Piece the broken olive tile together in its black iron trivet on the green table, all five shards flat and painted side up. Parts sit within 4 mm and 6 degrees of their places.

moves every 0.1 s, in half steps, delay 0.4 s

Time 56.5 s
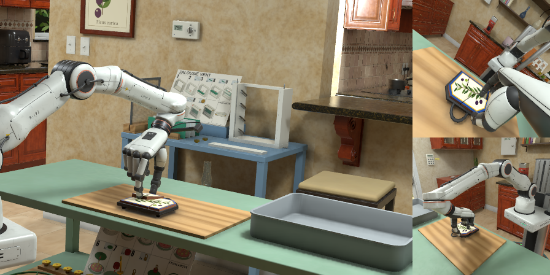C510 R462627752497599490450490414031t522530676i522600678m509565589r485561579l469560572e412544712

Rt500497500i500506500m500498506r500498505l501497503
Rt500499500i500507500m500497510l500498504
Ri499507500m500497511r500498510l501497508
Rm500500509r500498507l500500505
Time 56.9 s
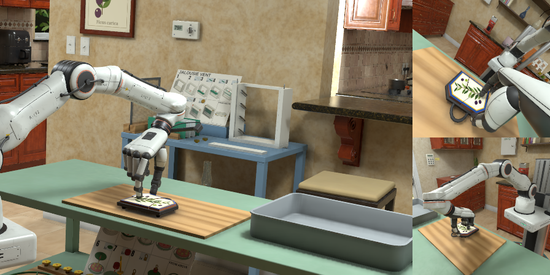C510 R462628752497599490450490414035t522527676i522602678m509565589r485561579l469560572e412544713

R499496497i499500500m500500506r500500505l501500503
R499492497i500498500m500501504r500500503l501500502
R499484497r500500503l501500502
R498474499l500500502
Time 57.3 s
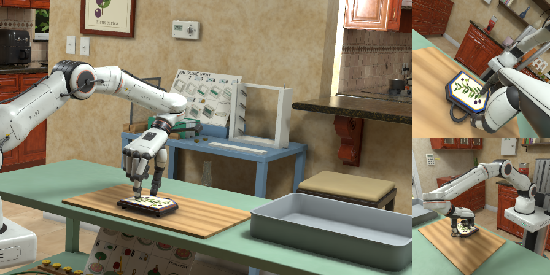C510 R462628752497599490450490414038t522526676i521609678m509561600r486558587l469556579e412544713

R498468499i500499500r500499502l500500502
R499464497503500499500
R500454496505500498500
R498432495506500497500l501499501
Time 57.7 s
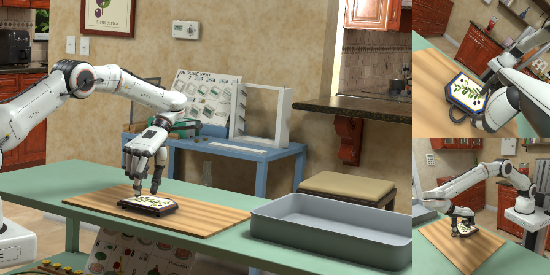C510 R462626752497599491450490414038t522526676i521608678m509562605r486558592l469557582e412543712

R498416495508500498500
R497418494509500496500l501499501
R497454494
R497486496
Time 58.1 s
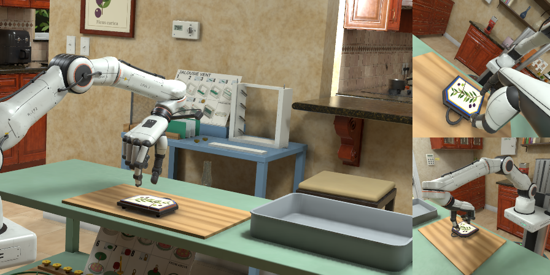C510 R463616752498600493450493414038t522526676i521608678m509562605r486557593l469556583e410540710

hold
hold
hold
hold
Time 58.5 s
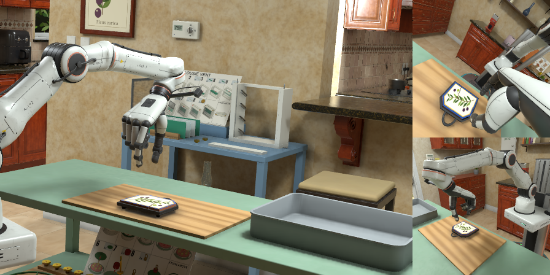C510 R462602752500600499450499413038t521526676i521608678m509562605r486557594l470555584e407532706

hold
hold
R500498496
hold
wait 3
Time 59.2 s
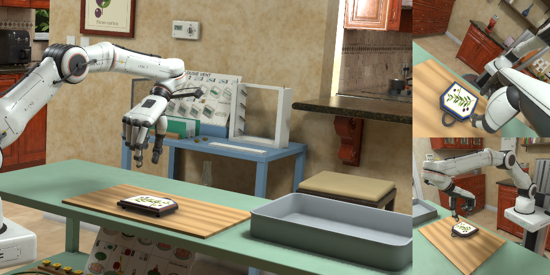C510 R462603752500600498450498413038t521526676i521608678m509562605r486557594l470555584e407533706

hold
hold
hold
hold
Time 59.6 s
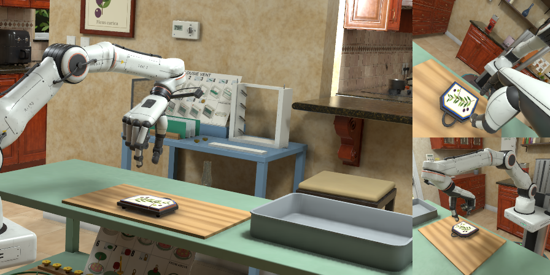C510 R462603752500600498450498413038t521526676i521608678m509562605r486557594l470555584e407533706

hold
hold
hold
hold
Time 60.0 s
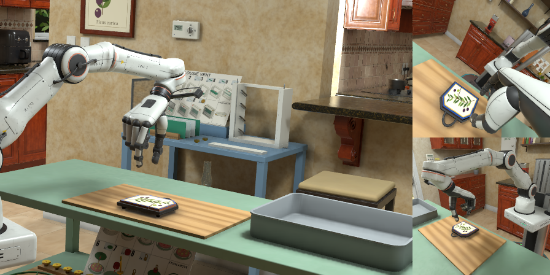C510 R462603752500600498450498413038t521526676i521608678m509562605r486557594l470555584e407533706

done
